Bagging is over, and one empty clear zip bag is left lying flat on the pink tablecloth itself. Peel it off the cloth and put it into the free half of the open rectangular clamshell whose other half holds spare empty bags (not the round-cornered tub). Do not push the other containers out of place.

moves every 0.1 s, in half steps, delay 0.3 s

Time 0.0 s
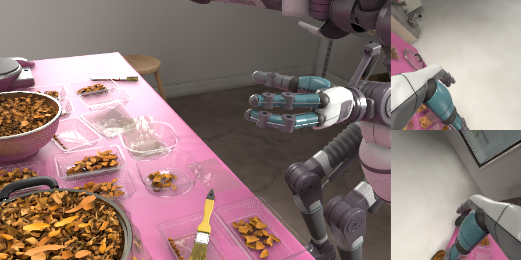C529 R472537542427536442438500579119t521486652i530630654m506630655e506571648 L527572406402492518517505598119t521513652i530370654m506370654e652671433

hold
L493514501500500496500t500497501i500503501m500504500
L481532505499498487500t500493501i500507501m500507500
L468548510497498475500t500490501i500510501m500510500
L461554516497496466500t500489500i500511500m500511500
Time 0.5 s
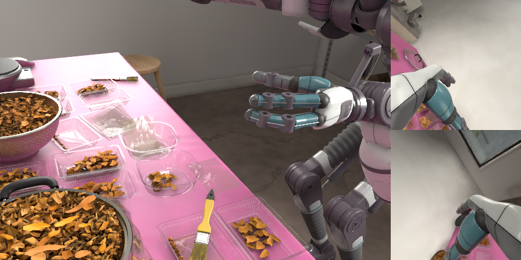C529 R472537542427536442438500579119t521486652i530630654m506630655e506571648 L527572406402492518517505598119t521513652i530370654m506370654e652671433

L460550522497496462500t500490500i500510500m500511500e467476460
L462542528495496461500t500489500i500510500m500511500e455470453
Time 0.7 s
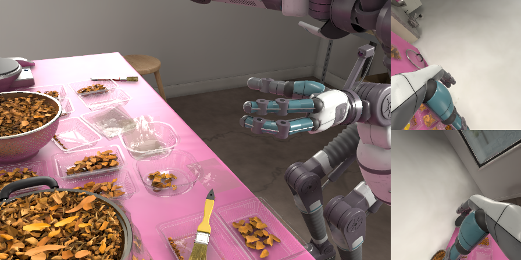C529 R472537542427536442438500579119t521486652i530630654m506630655e506571648 L525576407401498517517504598113t522509653i530376655m506375654e652671433

L465534531495496461500t500489500i500510500m500511500
L469530537495496459500t500489500i500511500m500511500
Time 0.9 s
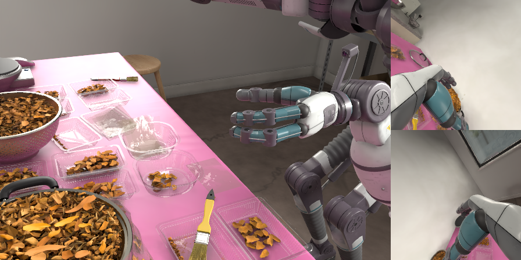C529 R472537542427536442438500579119t521486652i530630654m506630655e506571648 L521583408402511515516503599099t522502653i530383655m506382654e650670430

L478524543495498459500t500489500i500511500m500511500
L485522546495498459500t500489500i500511500m500511500
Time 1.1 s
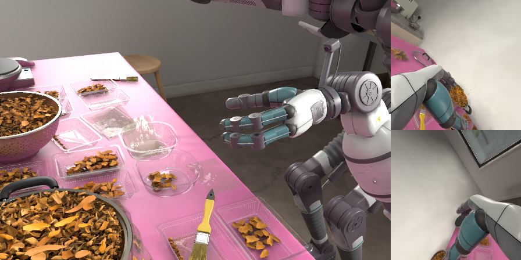C529 R472537542427536443438500579119t521486652i530630654m506630655e506571648 L517587411404524514515503599086t522495653i530389655m506389654e645668426

L495520548495496459500t500490500i500511500m500511500e422458469
L502520553495496459500t500491500i500511500m500511500e420458473
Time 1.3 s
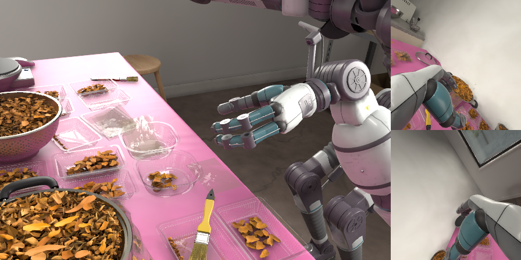C529 R472537542427536443438500579119t521486652i530630654m506630655e505571648 L514591415408537512514503599073t522489653i530396655m506396654e638665423

L504514543496498468500t500491500i500506500m500505500
L503508525500500480500t500498500i500505500m500505500
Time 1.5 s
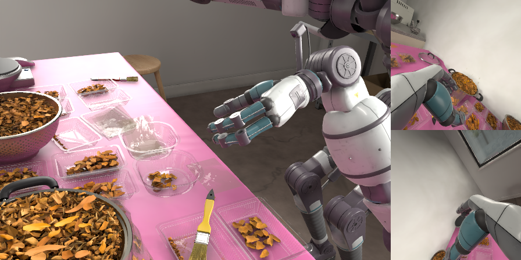C529 R472537542426536443438500579119t521486652i530630654m506630655e505571648 L513594420414550510513502599059t521482653i530403655m506402655e631661420

L504504512500500489500t500498500i500502500
L503504508501500492500t500501500i500502500m500501500
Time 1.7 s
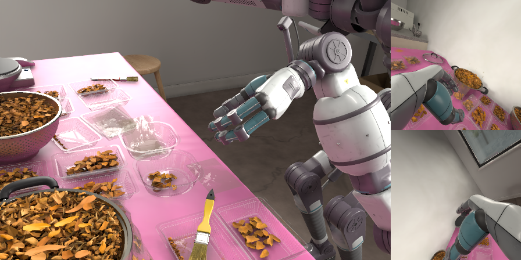C529 R472537542427536443438500579119t521486652i530630654m506630655e506571648 L514596425421561507511503599047t521477653i530410655m506409655e623657417

L503504508500500494500t500494499i500505499m500502499
L501504509500500494500t500499500i500500499m500501500
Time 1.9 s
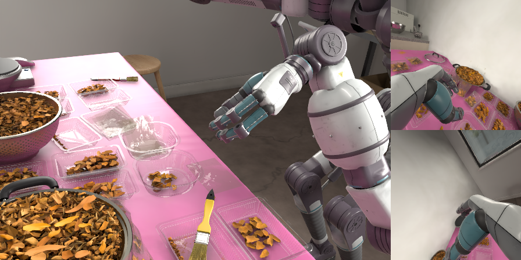C529 R472537543427536442438500579119t521486652i530630654m506630655e505571648 L515597427424565507511502599043t521474653i530412655m506411655e619655416

L502504510499500493500t500498500i500501500
L503504508499500493500i500497500
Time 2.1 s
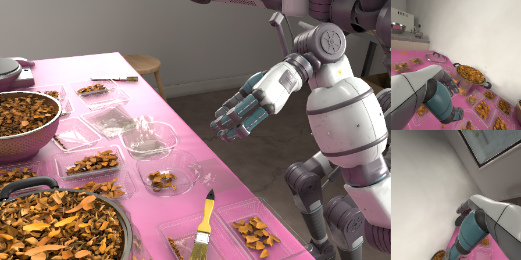C529 R472537543427536442438500579119t521486652i530630654m506630655e506571648 L515597428426567507511502599042t522474653i530413655m506412654e617655416

L503504508
L491488522498506499500i500499500e494456452
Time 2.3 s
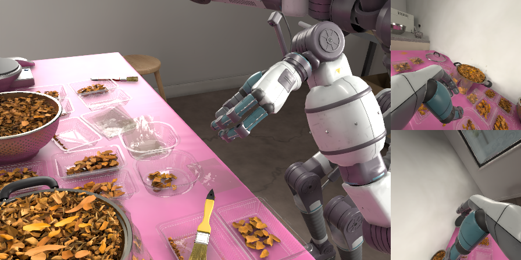C529 R472537543427536442438500579119t521486652i530630654m506630655e505571648 L515598429427568507511502599038t522472653i530415654m506413654e616654417

L479478539496510500500e502392386
L485484531495508496500m500499500e520342348
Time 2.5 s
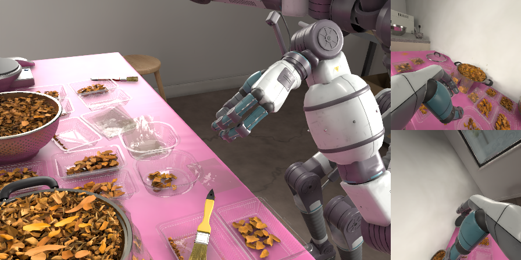C529 R472537542427536442438500579119t521486652i530630654m506630655e505571648 L516599430429570506511502599038t521472653i530414654m506413654e615654416

L506508507501500492500e545324352
L526526480505492487500e560338378
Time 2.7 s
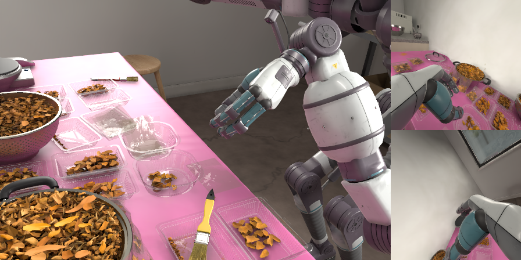C529 R472537543427536442438500579119t521486652i530630654m506630655e505571648 L514597433429570507513503599039t521472653i530413654m506413654e614651413

L527528483504492484500e533398431
L516518504502496484500e498436469
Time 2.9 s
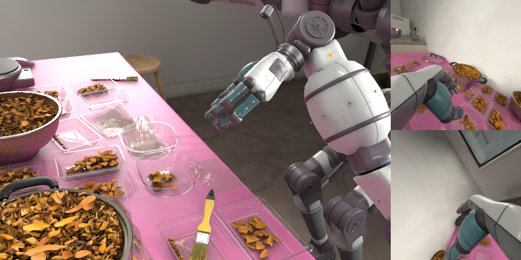C529 R472537542427536442438500579119t521486652i530630654m506630655e506571648 L513596436430571507515505599039t521472653i530413654m506413654e615636398

L507512520501500483500e479420472
R497500501 L507510520499500482500e481388464
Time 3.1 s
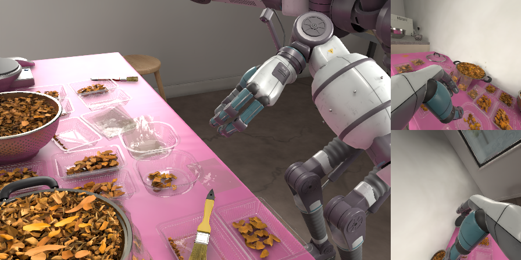C529 R472537543427536442438500579119t521486652i530630654m506630655e506571648 L516599433433574505511503599039t521472653i530413654m506412654e621619385

L509512519499500482500e481386468
R502498501 L508512523500500480500e472388480
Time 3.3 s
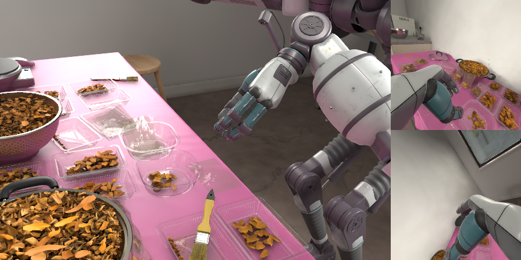C529 R472537542427536442438500579119t521486652i530630654m506630655e506571648 L517601435437577505510502599039t521472653i530413654m506412654e621613382

L505516524500498478500e467388486
L505518524499498476500e461394495
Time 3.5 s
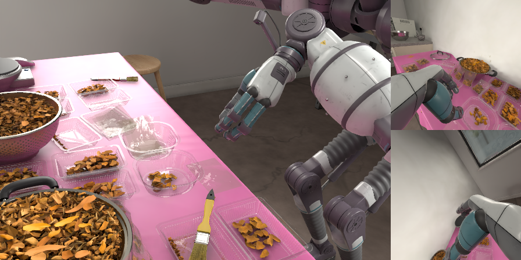C529 R472537542427536442438500579119t521486652i530630654m506630655e505571648 L518603437441581503510503600039t521472653i530413654m506412654e619602378

L503522525498498473500e453400504
L499530534498498469500e437400517
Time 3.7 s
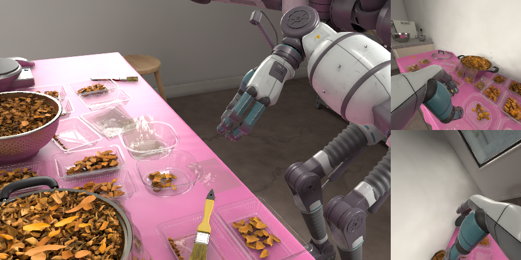C529 R472537542426536442438500579119t521486652i530630654m506630655e505571648 L519604439446584503509503600039t521472653i530413654m506412654e616590376

L492538540498496462500e420404531
L489548543495496459500e411422541
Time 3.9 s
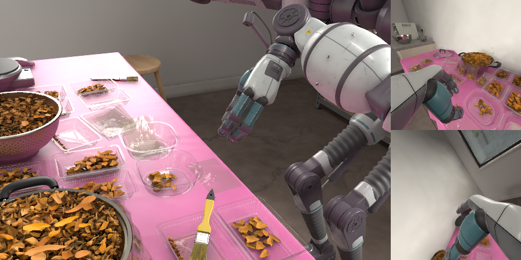C529 R472537542427536443438500579119t521486652i530630654m506630655e505571648 L520607441453588502508503600039t521472653i530413654m506412654e612579376

L487552540497496462500e415438547
L490550535498498469500e429458544
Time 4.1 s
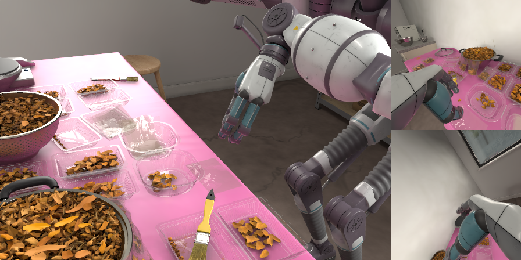C529 R472537542426536443438500579119t521486652i530630654m506630655e505571648 L520611445463593500508503600039t521472653i530413654m506412654e606569377

L493540523498498478500e453468530
L498522510
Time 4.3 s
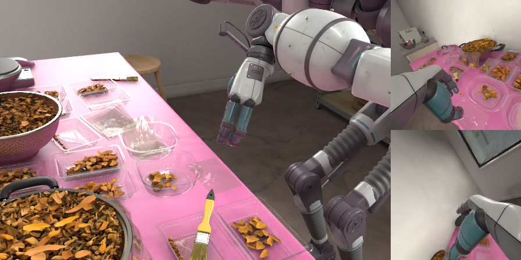C529 R472537542426536443438500579119t521486652i530630654m506630655e505571648 L520616449477597498506503600039t521472653i530413654m506412654e597561381

hold
hold
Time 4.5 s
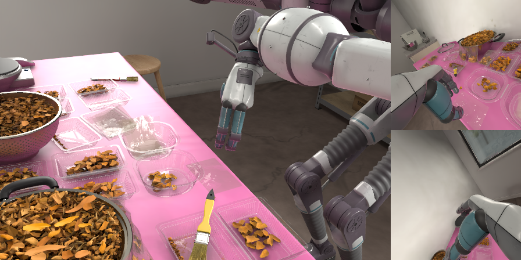C529 R472537542427536443438500579119t521486652i530630654m506630655e505570648 L519621452487599497506503600039t521472653i530413654m506412654e589556386

hold
L495522496e500488500
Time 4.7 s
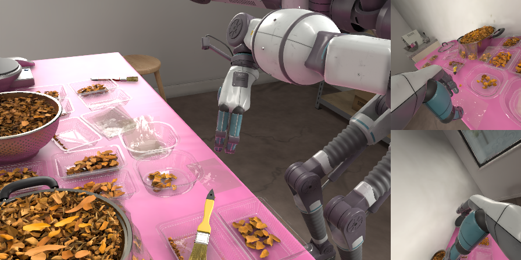C529 R472537542427536443438500579119t521486652i530630654m506630655e505570648 L519623453489599497505504600039t521472653i530413654m506412654e586554388

L491544490500502500500e495482507
L490560487e491470511
